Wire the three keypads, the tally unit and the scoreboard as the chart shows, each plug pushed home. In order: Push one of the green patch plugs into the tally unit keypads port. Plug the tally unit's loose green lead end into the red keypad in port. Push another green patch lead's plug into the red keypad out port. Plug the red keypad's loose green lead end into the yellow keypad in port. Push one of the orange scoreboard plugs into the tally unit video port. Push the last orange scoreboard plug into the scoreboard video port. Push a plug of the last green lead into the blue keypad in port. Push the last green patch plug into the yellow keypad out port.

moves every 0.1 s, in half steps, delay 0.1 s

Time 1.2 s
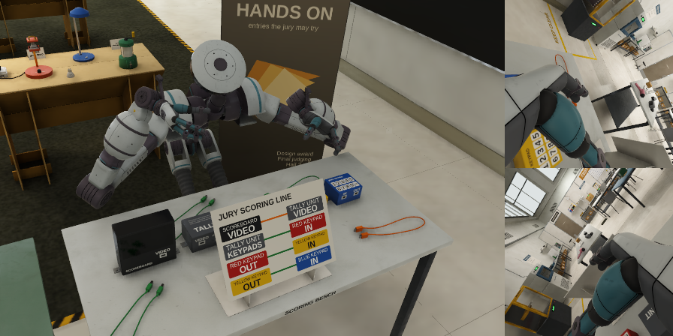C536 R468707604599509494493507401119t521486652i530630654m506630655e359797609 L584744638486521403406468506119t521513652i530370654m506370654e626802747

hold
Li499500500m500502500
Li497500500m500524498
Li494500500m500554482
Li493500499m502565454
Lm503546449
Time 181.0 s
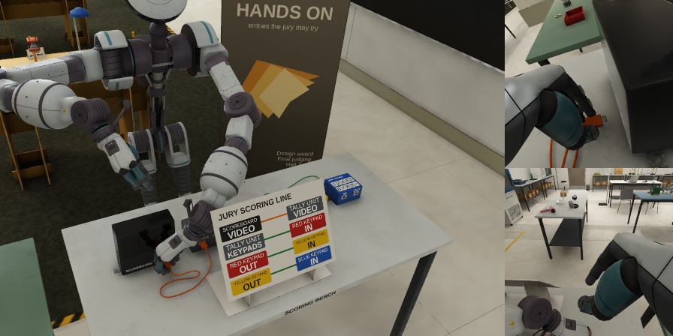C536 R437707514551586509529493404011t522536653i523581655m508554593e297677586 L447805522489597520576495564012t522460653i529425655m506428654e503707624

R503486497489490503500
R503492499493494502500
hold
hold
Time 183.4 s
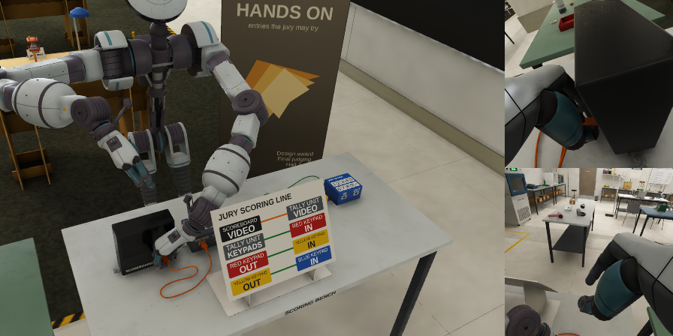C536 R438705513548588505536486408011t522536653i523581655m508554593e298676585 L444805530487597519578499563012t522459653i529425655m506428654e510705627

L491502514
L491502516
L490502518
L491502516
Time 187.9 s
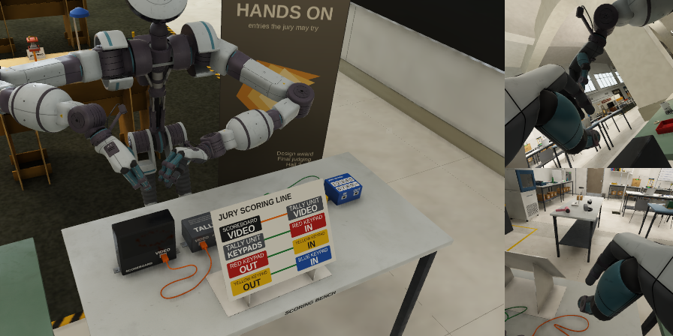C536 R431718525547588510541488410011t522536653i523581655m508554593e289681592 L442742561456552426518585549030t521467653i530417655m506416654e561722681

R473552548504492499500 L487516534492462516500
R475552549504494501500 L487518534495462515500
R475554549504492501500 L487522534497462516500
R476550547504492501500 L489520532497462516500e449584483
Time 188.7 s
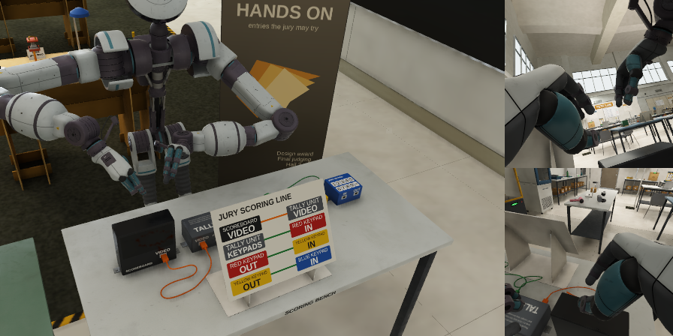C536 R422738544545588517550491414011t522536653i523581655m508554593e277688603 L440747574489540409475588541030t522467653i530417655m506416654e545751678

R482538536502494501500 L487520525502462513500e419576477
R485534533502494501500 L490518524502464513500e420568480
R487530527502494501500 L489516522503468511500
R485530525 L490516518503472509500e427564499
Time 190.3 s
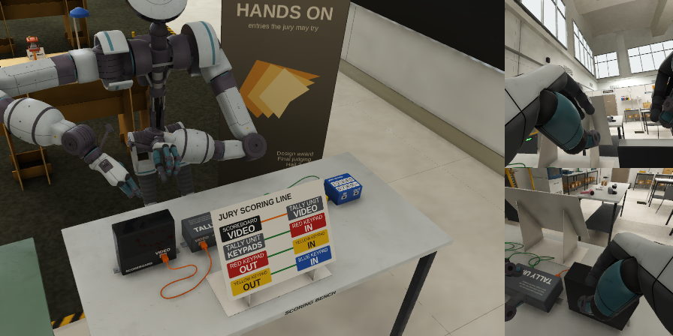C536 R415752558543587523556494417011t522536653i523581655m508554593e270691611 L438753583522544413446580526030t522467653i530417655m506416654e514781678

B499511500
L501500503 B499514500
B498516500
B498519501
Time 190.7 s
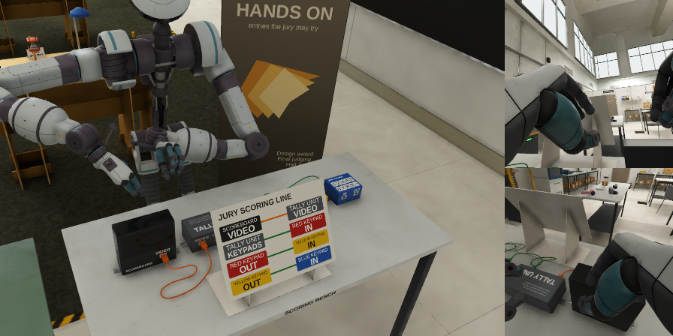C536 R418752560543587523556494418011t522536653i523581655m508554593e273691613 L441753585522544413446580526030t522467653i530417655m506416654e518781680

B498522501
B497524500
B497526500
B497528500
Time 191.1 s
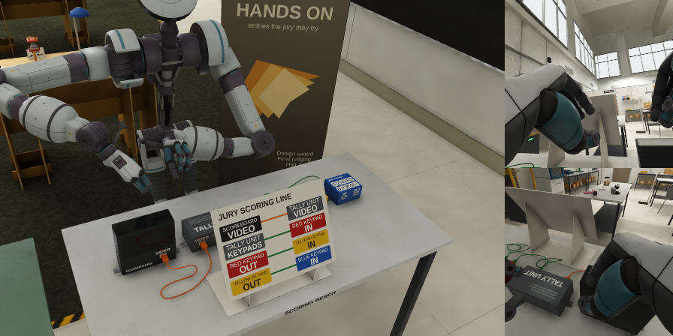C536 R425752565543587523556494418011t522536653i523581655m508554593e281691617 L449753590522544413446580526030t522467653i530417655m506416654e525781685

B497531501
B496533500
B496535501
B496536500
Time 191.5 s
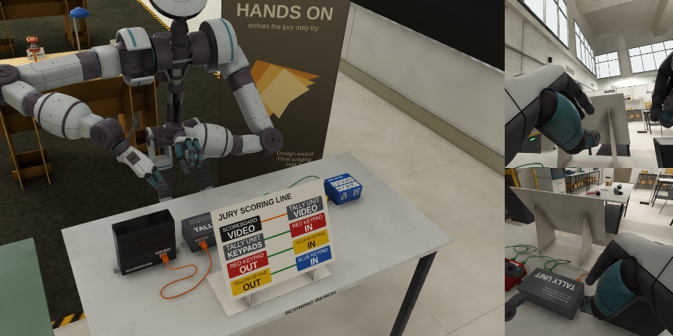C536 R436752572543587523556494418011t522536653i523581655m508554593e291692624 L459753597523544413446580526030t522467653i530417655m506416654e535781692

B496538501
B496539500
B496540501
B496541501
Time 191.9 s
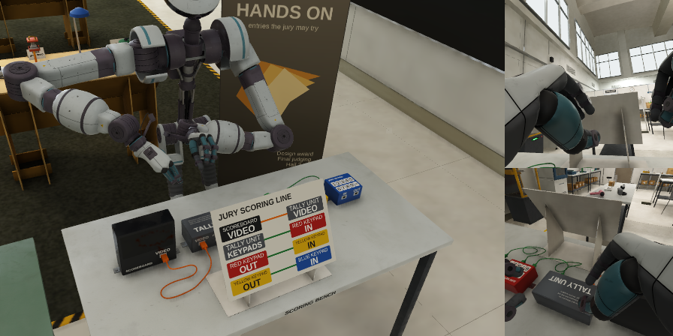C536 R448752581543587523557494418011t522536653i523581655m508554593e303691632 L471753606523544413446580526030t522467653i530417655m506416654e547781701

B496542501
B495543500
B495543500
B495544501
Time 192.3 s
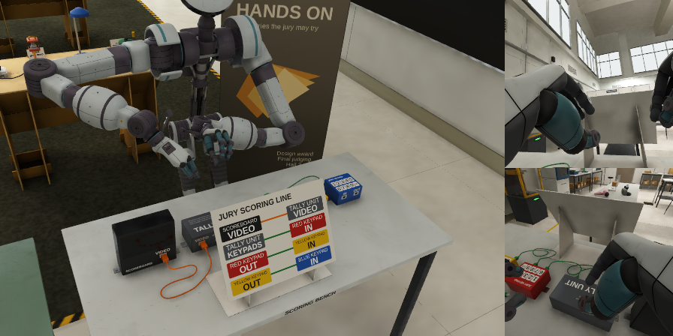C536 R463752590543587524557494418011t522536653i523581655m508554593e317691642 L486753615523544413446580526030t522467653i530417655m506416654e561781711

B496544501
B496543501
B495543500
B495542500
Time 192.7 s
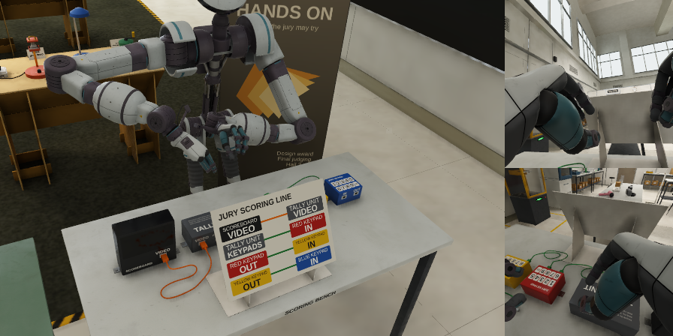C536 R478752600543587524557494418011t522536653i523581655m508554593e332691651 L501753625523544413446580526030t522467653i530417655m506416654e576781721

B495542500
B496541501
B496540501
B496539501
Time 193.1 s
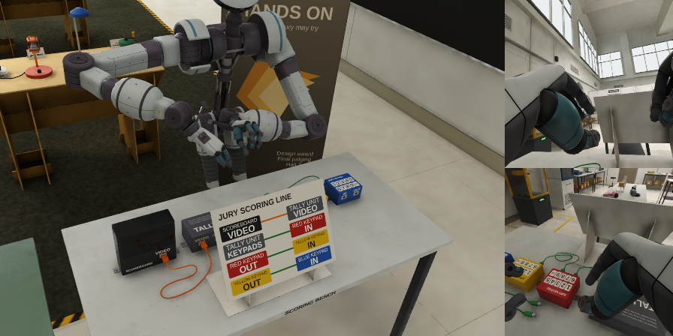C536 R491752610543587524557494418011t522536653i523581655m508554593e346691661 L514753635523544413446580526030t522467653i530417655m506416654e590781731

B496537500
B496536500
B496534500
B497532501
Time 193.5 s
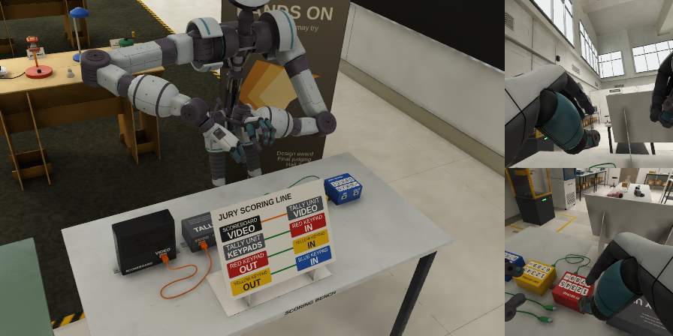C536 R504752618543587524557494418011t522536653i523581655m508554593e359691669 L527753644523544413446580526030t522467653i530417655m506416654e602781739

B497530501
B497528501
B497526500
B498523500
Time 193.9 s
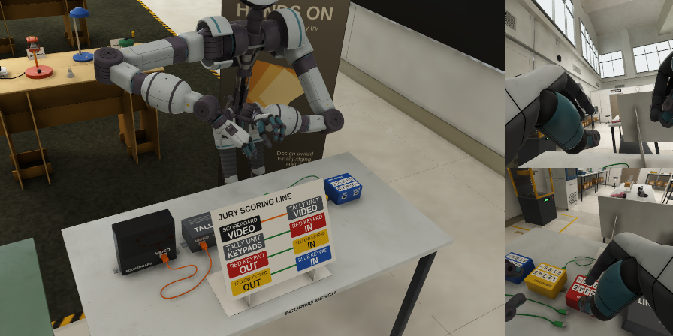C536 R515752625543587524557494418011t522536653i523581655m508554593e369691676 L538753651523544413446580526030t522467653i530417655m506416654e613781747

B498521500
B498518500
B498515500
B499512500
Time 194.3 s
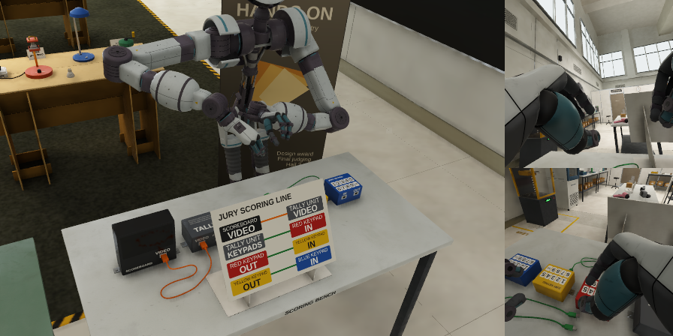C536 R522752630543587524557494418011t522536653i523581655m508554593e376691681 L545753656523544413446580526030t522467653i530417655m506416654e620781752

B499510501
B499508500
hold
hold
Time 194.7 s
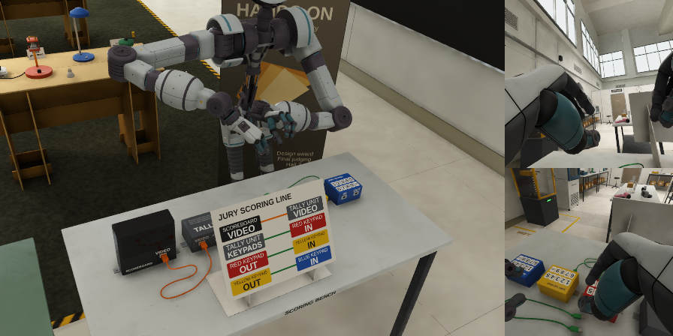C536 R526752633543587524557494418011t522536653i523581655m508554593e380691683 L549753658523544413446580526030t522467653i530417655m506416654e623781754

hold
hold
hold
hold
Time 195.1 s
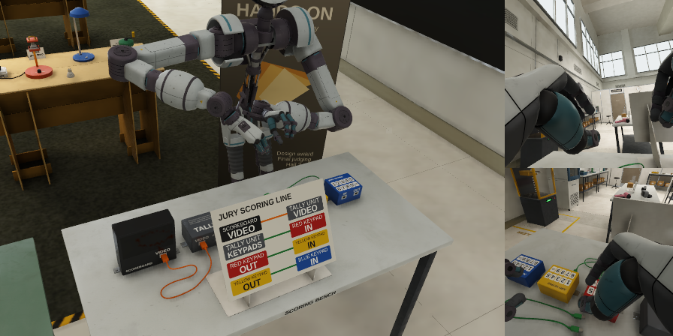C536 R526752633543587524557494418011t522536653i523581655m508554593e380691684 L549753659523544413446580526030t522467653i530417655m506416654e624781754

R512508483 L500522500e490520524
R522522461 L498546499e479538546
R529542444 L496572499
R530556442 L497578495
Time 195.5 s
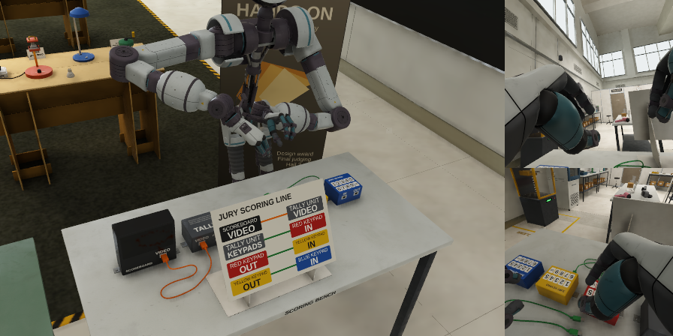C536 R528754630543587524557494418011t522536653i523581655m508554593e383691681 L548757659523544413446580526030t522467653i530417655m506416654e622785759

R520574458 L496584494e495516528
R506592481 L495584496e494512523
R488598511 L494578500e494512519
R477596530 L494570500e492512518
